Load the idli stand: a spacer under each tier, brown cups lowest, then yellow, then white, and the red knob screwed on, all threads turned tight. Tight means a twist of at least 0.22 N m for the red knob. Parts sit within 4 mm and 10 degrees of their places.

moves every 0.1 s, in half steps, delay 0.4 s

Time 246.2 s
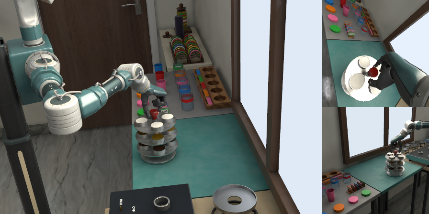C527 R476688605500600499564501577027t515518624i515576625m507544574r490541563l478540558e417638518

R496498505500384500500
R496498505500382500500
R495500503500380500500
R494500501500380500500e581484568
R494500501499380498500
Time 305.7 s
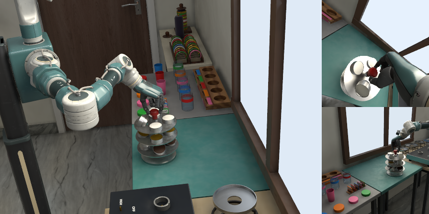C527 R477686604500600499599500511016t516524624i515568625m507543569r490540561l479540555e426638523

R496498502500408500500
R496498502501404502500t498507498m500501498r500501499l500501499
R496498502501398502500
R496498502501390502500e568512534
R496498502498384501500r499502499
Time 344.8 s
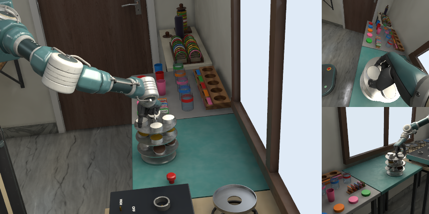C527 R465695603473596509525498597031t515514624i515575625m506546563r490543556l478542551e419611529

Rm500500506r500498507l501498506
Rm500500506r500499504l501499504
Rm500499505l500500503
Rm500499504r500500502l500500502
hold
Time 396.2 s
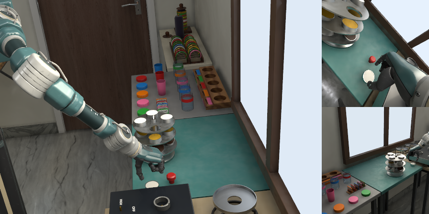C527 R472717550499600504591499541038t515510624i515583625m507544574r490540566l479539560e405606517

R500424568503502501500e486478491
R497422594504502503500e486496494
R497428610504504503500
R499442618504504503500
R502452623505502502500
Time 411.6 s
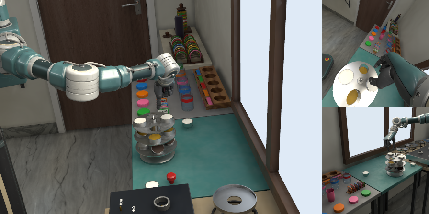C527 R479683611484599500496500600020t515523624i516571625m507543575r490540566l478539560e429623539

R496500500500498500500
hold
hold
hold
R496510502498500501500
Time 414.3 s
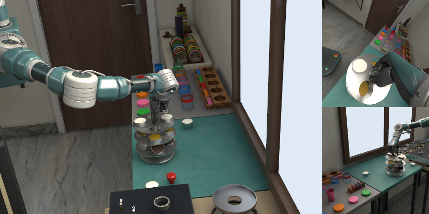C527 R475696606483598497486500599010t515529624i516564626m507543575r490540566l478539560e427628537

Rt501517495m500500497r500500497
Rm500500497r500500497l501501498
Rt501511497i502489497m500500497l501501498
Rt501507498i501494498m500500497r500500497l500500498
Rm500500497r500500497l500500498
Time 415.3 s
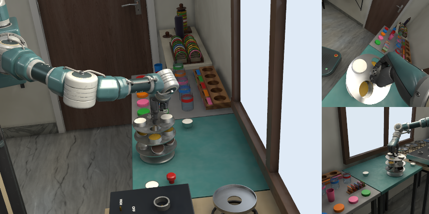C527 R475696606483598497486500599008t515530624i515562625m507544567r490540559l479540554e427628537

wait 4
R496496502
hold
hold
R498494501
hold
R496494502
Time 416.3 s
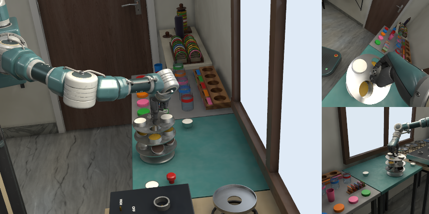C527 R475696606483598497486500599009t515530624i515562625m507545564r490541557l478541552e427628537

R496494502
hold
R498494501
Rt501509498i501491497m500500499r500502499
Rt501511498i501489497l500500499
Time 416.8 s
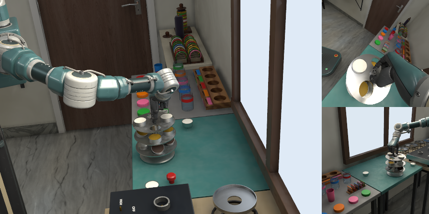C527 R475695606483598497486500599009t515530624i515562625m507545564r490541557l478541552e427628537

R496496502t502512497i502487496
Rt501514496i502486496
Rt502516495i503484495
Rt502517495i503484494
hold
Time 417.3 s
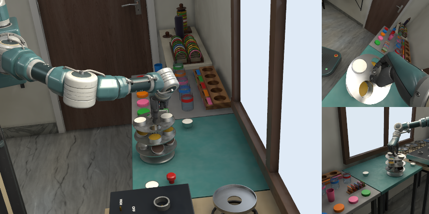C527 R475695606483598497486500599008t515530624i515562625m507545563r490543556l478541551e427627537

hold
hold
hold
hold
R496492500
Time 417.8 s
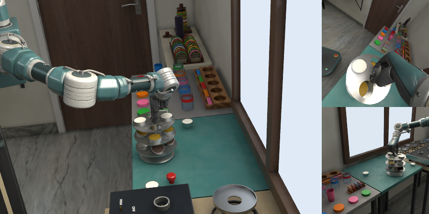C527 R475695606483598497486500599008t515530624i516561625m507545563r490543556l478541551e427627537

R496488500
R496482502
R496478502
R498474501e503488501
R498472501e502486499
R498470501
R496470502
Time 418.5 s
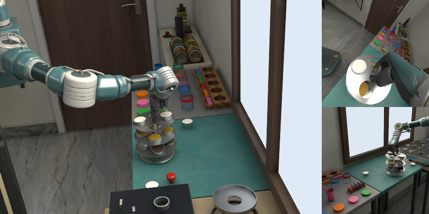C527 R475693606483598497486500599008t515530624i516561625m507545563r490543556l478541551e427627536

R496470502
R496472502
R498472501500502500500
R497472504
R497472511501506502500
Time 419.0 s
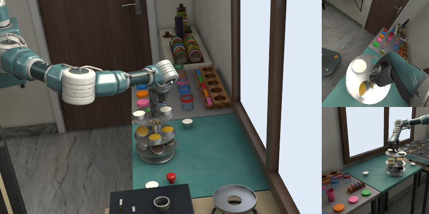C527 R475687605483598497486500599008t515530624i516561625m507545563r490543556l478541551e427624535

R497474520500508500500
R497482533500514500500
R497490547500518500500
R499496562500526500500e513496516
R498496573500530500500e514490518
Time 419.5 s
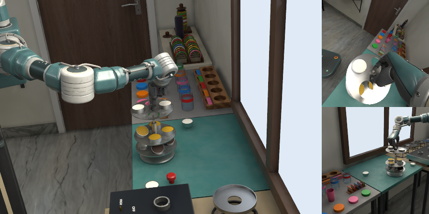C527 R475680606482598498488500599008t515530624i516561625m507545563r490543556l478541551e427622535

R496496579500536500500
R497498581499538498500
R497498581501542497500
R497498581502544499500
R496496579502544499500
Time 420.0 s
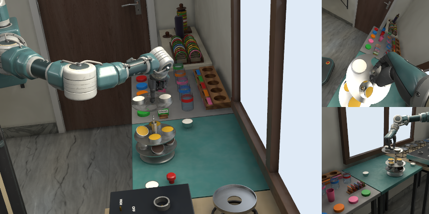C527 R476678618482598501506500600008t515530624i516561625m507545563r490543556l478541551e429621537

R498498578500544500500
R498506569500540500500e525480543
R498514560500538500500
R496528545499534498500
R494542532499532498500
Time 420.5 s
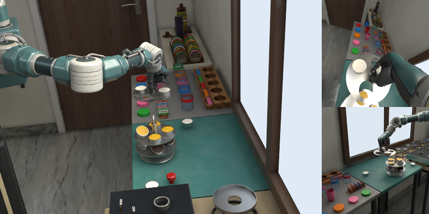C527 R476678638484598507540500592008t515530624i516561625m507545563r490543556l478541551e433618544

R496558518500534500500
R497570508502538499500
R495576503502538499500
R496578500500536500500e503550519
R496576502500532500500e503552523
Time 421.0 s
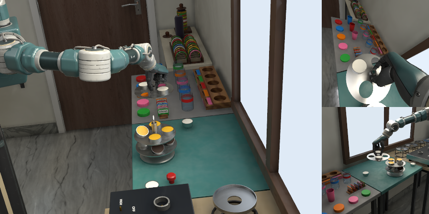C527 R476684652487599511566500575008t515530624i516561625m507545563r490543556l478541551e438616553

R496578502499528498500e501554524
R496578502499520498500e498550517
R497576499e497548520
R497570499e496542518
R497560499e495534512
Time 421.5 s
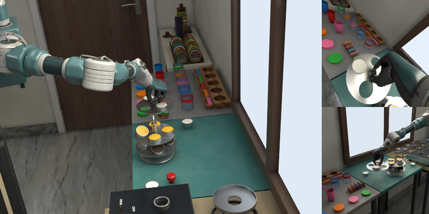C527 R476703653490598515586501552008t515530624i516561625m507545563r490543556l478541551e439627558

R498544501502500499500e497526511
R498530501
R496516502
hold
R498500501
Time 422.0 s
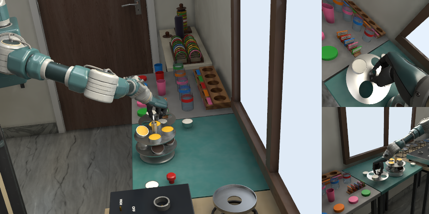C527 R476722653492599515590501544008t515530624i516561625m507545563r490543556l478541551e438638562

hold
hold
Rt503517494i502485495
hold
hold
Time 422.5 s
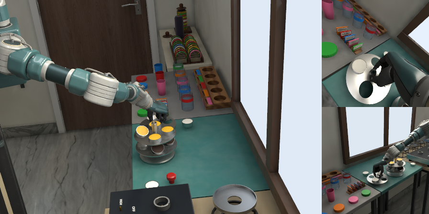C527 R476726653492598516590500544008t515530624i516561625m507545563r490543556l478541551e438641563

hold
hold
hold
R496500502
R496504500501498497500
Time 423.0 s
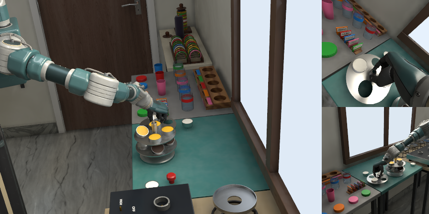C527 R476726653492598516590500544007t517531624i515562625m507545563r490543556l478541551e438641563

R496508500503496496500
R497508499t501516495
R498508501502496499500
R498508501500494500500
R496508502
R498506501500496500500
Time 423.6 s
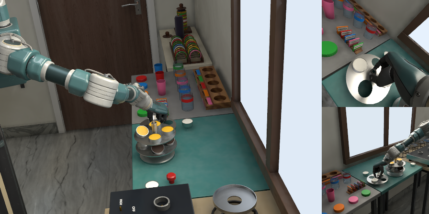C527 R476728653493598516589499545007t517531624i515562625m507545563r490543556l478541551e437642563

R496504502
R498504501
R496504502
R497506499t500516495i503484494
R497504499
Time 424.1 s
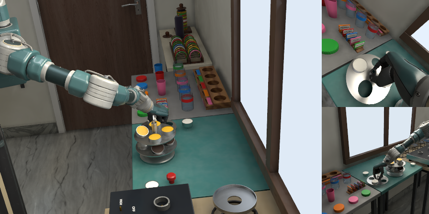C527 R476730653493598517588498548007t517531624i515562625m507545563r490543556l478541551e437643563

R498504501
R498504501
R498506501
R498506501
R496506502
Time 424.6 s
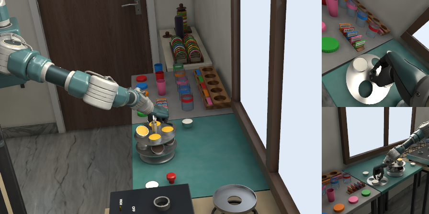C527 R476732653493598517587498549007t516531624i516562625m507545563r490543556l478541551e437644563

R496506500
R498498501
R496498502
hold
hold
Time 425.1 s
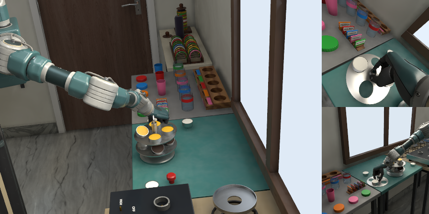C527 R476733653493598517587498549007t516531624i516562625m507545563r490543556l478541551e437645564

R497498499
hold
hold
R496498502
Rt501513496i502486495
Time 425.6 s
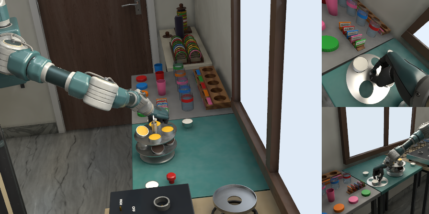C527 R476733653493598517587498549007t515531624i516562625m507545563r490543556l478541551e437645564

Rt501506499i501494499
Rt500499500i500501500
Rt500499500i500501500
Rt500498500i500501500
Rt500498500i500502500
Rt500496500i500505500m500500501
Rt500495500i500506500m500499505r500500503l501498503
Ri499505500m499500506r500498506l501498505
Rt500497500m499500506r500496505l500499504
Rm499500506r500498505l500500502
Rm500500502r500499504l500500502
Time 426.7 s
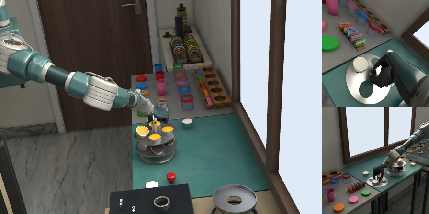C527 R476733653493598517587498549013t515527624i516566626m507545563r490543556l478541551e437645564

Rm500500502r500501503
Rm500500502r500500502
Rl501500502
Rr500500501
Rm500500501
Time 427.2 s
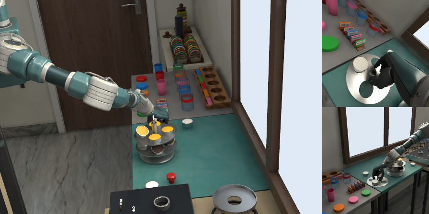C527 R476733653493598517587498549020t515523624i515571626m506544572r490540564l478540556e437645564

Rl500500501
R497492499
R497474499498500501500
R499448494499500503500
R502420486500498504500
R502398474504494503500e505426457
R503384462506492503500
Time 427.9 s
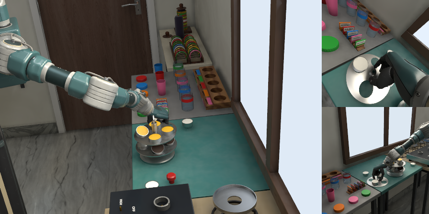C527 R476732653492598517587498549020t515523624i515571626m506543574r490540566l478539559e437645564

R502382447506490503500
R503388433507488505500
R503398419507488505500
R504412405508488507500
R502428393506488508500
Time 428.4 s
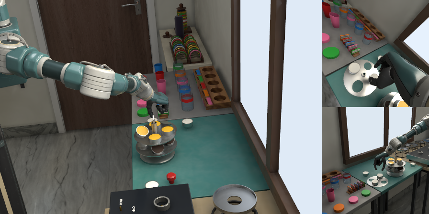C527 R476710647489598519585499552020t515523624i515571626m506543574r490540566l478539559e437631555

R502444384506488508500
R500464385505488506500
R499488394505490504500
R497510418504492503500
R495524451
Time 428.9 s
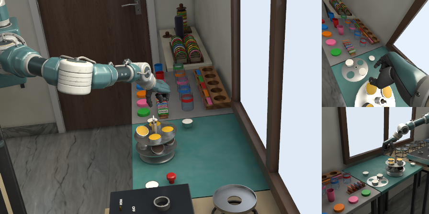C527 R478688624483596524580500560020t515523624i515571626m506543574r490540566l478539559e426616534

R493526479501498502500
R495518494
hold
R498500501500498500500
hold
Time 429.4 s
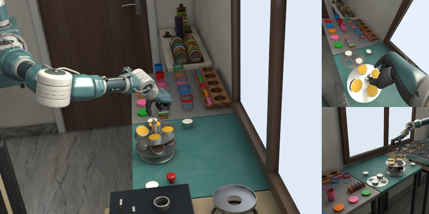C527 R477687604479594526576499565020t515523624i515571626m506543574r490540566l478539559e413618521

hold
R496498502
hold
hold
R495510503
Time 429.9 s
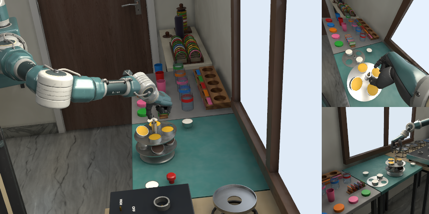C527 R477689603477594526575500566020t515523624i515571626m506543574r490540566l478539559e413619521

R492522506
R492530506
R493530508500502500500e507502505
R492528506e508502507
R492526506
R494524505
R494520505
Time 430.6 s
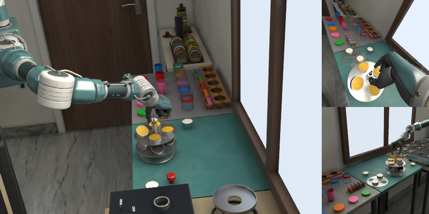C527 R477694603477594526575500566020t515523624i515571626m506543574r490540566l478539559e414620522

R494514505
R493512504
hold
hold
hold
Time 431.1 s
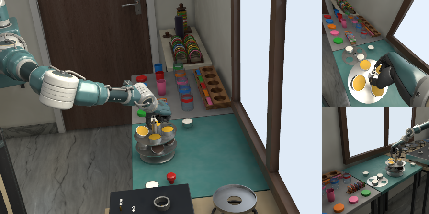C527 R476700605478594526576500565020t515523624i515571626m506543574r490540566l478539559e416621523

Rt500504500i500494500
hold
Rt500504500i500494499
Rt500504500i500494499
Ri500495500
Rt500503500
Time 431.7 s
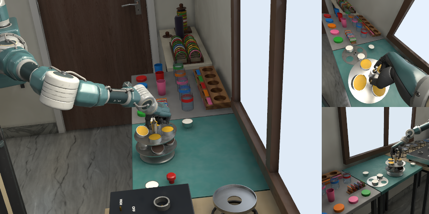C527 R475701605478594526576500565017t515524624i515569626m506543574r490540566l478539559e416621524

Rt500501500i500501500
Rt500504499i501496499r500500499
Rt500509498i501491497m500500497r500500497l501500498
Rt501512497i502487496
Rm500500497r500500497l501500497
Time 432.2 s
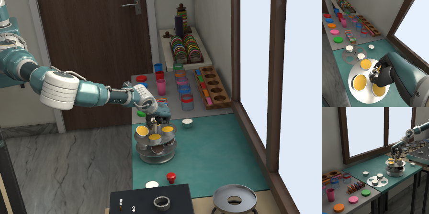C527 R475701605478594526576500565009t515528624i515562626m506544574r490540566l478539559e416621524

Rt502512497m500500497r500500497
Rm500500497l501500498
Rm500500497r500500497l500500498
Rm500500497l500500498
hold
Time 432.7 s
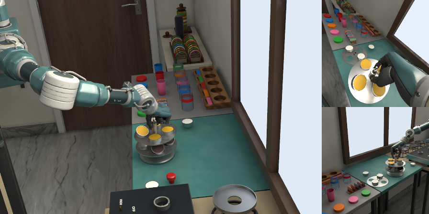C527 R475701605478594526576500565007t515530624i516561625m506544571r490540563l479539557e416621524

Rm500500497r500501497l500501498
hold
Rm500500497l500501498
hold
R496494502m500501498r500501499l500501499
R496488502
R496482502
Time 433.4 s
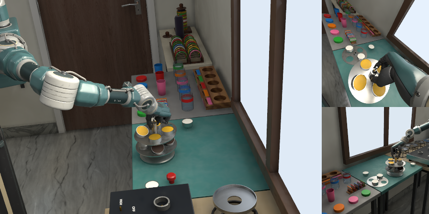C527 R475701605478594526576500565007t515530624i516561625m506544565r490541558l479540553e416621524

R498478501r499501499
R498472501
R496466502
R496460502
R496456502
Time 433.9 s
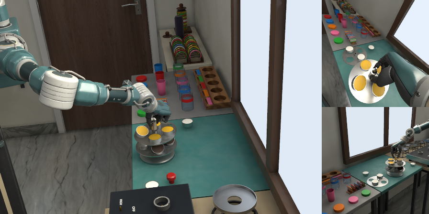C527 R475699605478594526576500565008t515530624i516561625m506545563r490542557l478541551e416621523

R496454502
R497452504
R497454504
R504456507
R516470514
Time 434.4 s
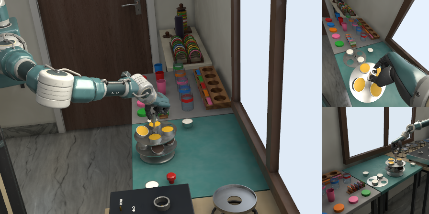C527 R475690605478594526576500565008t515530624i516561625m506545563r490542556l478542551e414619522

R535482527500502500500e534490525
R555496541500504500500t503512497r500501500e549492542
R572500550499506498500e560496559
R580504557499506498500e566504569
R586504561499506498500e566504578
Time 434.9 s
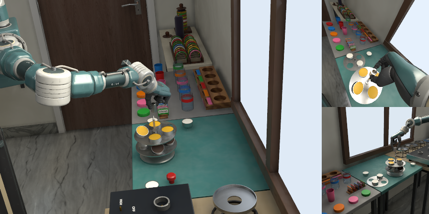C527 R478681606478594526576500565008t515530624i516561625m506545563r490542556l478542551e413617521

R586510561499508498500
R583520558499508498500
R569540550499508498500
R554560539499508498500
R533584524499508498500
